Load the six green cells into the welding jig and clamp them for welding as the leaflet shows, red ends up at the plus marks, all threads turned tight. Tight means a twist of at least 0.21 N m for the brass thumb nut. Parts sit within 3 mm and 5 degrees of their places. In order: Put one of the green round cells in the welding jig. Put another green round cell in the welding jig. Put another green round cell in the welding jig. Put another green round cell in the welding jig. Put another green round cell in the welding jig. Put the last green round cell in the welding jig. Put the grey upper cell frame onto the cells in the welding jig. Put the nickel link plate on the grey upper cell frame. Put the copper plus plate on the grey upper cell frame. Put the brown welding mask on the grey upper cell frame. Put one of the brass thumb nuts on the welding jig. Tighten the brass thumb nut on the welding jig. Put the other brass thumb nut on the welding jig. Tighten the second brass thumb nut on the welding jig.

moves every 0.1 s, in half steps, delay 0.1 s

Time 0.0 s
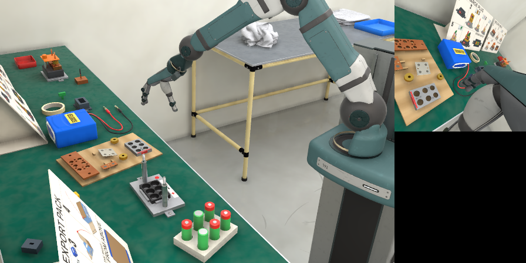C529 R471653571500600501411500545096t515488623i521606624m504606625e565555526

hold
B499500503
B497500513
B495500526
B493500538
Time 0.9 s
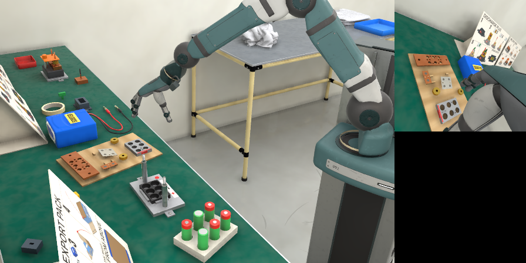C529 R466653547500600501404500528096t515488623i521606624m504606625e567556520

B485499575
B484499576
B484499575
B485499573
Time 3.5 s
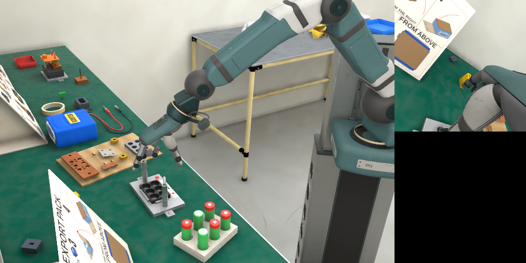C529 R476653480500600501402500479072t515488623i516605624m506543575e578556505

R536512486512478510500t500504501i499496501m500500499
R545516483515472512500t500510502i500491502m500500499
R549516481516470514500t500520503i500481503m500500497
R551518480516470514500t500503500i500495500m500500501
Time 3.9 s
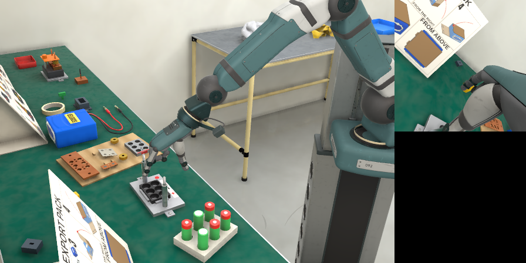C529 R483656478492599509407496464063t515494624i515599626m506544573e583553504

R551518480516470514500
R549518481516470514500t500496497
R549518481517470516500t500498499i500500499
R550518479517470516500t500507499i500497499
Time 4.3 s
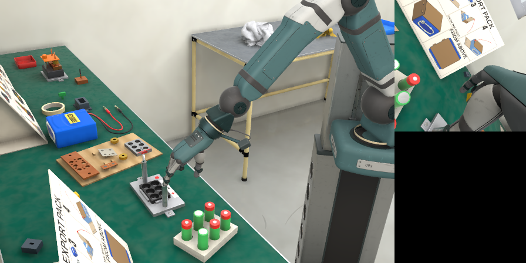C529 R493659475478596518418492443054t515499625i515593626m506543574e588550503

R549518481516472514500t500504500i500496500
R549518481516472514500t500509500i500495500
R549518481517472516500t500505500i500494500
R549520481518470518500t500509500i500490500
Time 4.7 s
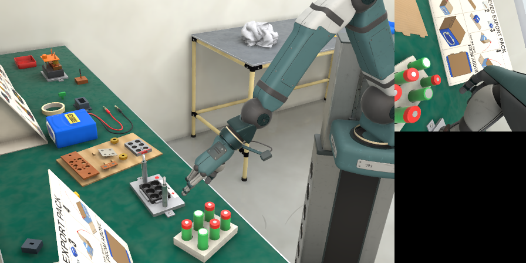C529 R503663471462589524434492426046t515505625i515589625m506543574e592548502

R550520483518472518500t500508500i500491500m500500499
R550518483517472516500t500502500i500496500m499500500
R550518483518472518500t500502500i500495500m499500500
R547520482515474517500t500502500i500495500m500500501
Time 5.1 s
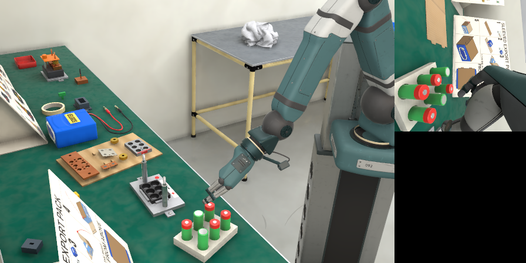C529 R514667468445580525452495412032t515514625i515579625m506544574e594547499

R536526486511480512500m501500500
R521526493506488508500t500504500
R510516497505494504500t500501500i500498500
R504506498t500507499i500492499m500500499
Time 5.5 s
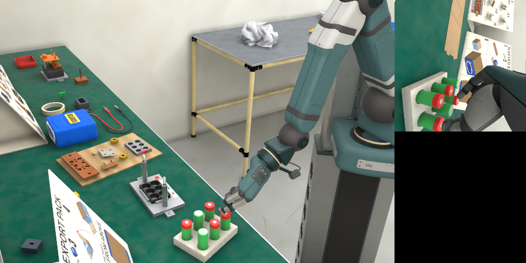C529 R521671465434571523466499406028t515516625i516574625m506543574e592549496

Rt500503500i499500500m499500500
Ri500502500
R500502500i500503500m500500501
R500514500t500501500i500501500
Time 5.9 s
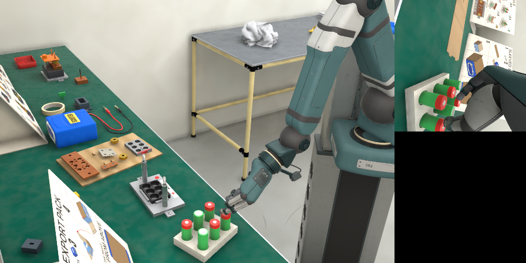C529 R521672465433570523467500405023t515520624i515572625m506543574e591550495

R502528499
R502534499t500505499i500496499m500500499
R502530499500500500500t500505500i500496500m500501500
R502518499i500490500m500501500
